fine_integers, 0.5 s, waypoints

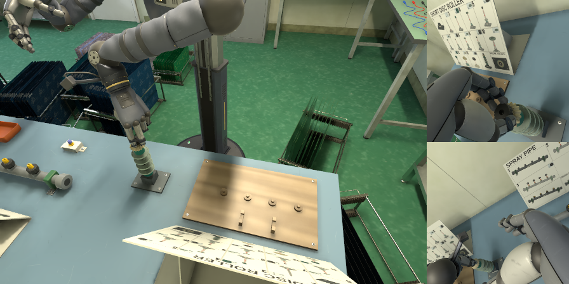R 510 -100 436, -1 90 -44, 93 -15 -33, 96, tips 15 -12 123, 21 106 124, 4 106 125, -13 107 122, -28 104 102. L 550 170 194, 0 0 -100, -44 -90 0, 18, tips 25 -29 124, 25 -62 126, 5 -62 124, -10 -43 56, -22 -42 51. Base. Camera 840 617 676, -57 -38 -73, -51 86 -4
51032,-10000,43569,-17318,-11968,-7377,9600,1495,-1206,12306,2111,10567,12423,395,10634,12532,-1254,10670,12162,-2815,10437,10222,54978,16953,19366,30581,-7076,33,1813,2459,-2894,12378,2536,-6230,12554,548,-6185,12393,-985,-4328,5570,-2169,-4165,5104,0,0,0

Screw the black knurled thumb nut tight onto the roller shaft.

51019,-9978,43585,-17321,-11978,-7390,9600,1492,-1200,12307,2112,10562,12425,393,10631,12533,-1256,10666,12164,-2816,10434,10224,55049,16916,19462,26838,-16277,41,42,1160,-6000,11058,2149,-4482,11885,601,-5265,11966,-1000,-4271,5587,-2130,-4165,5103,-3,0,6
